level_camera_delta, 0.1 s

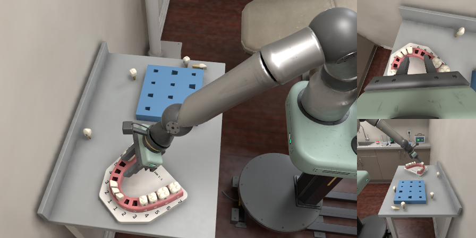R -139 786 395, -61 78 -13, -20 0 98, 39. Base. Camera 904, 0 82 57, 100 0 0

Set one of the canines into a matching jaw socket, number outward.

R470505541500502503500 B500500500
